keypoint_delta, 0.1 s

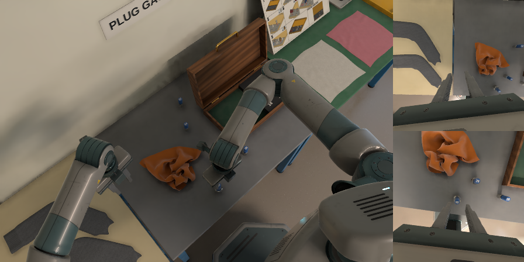R 55 1070 325, 1 100 0, 75 0 66, 44. L -261 935 276, 1 100 0, 63 -1 78, 40. Base. Camera 1176, -3 90 44, 100 3 0

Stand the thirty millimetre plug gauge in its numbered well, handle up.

R499504500500500500500500500 L500500500 B500500500
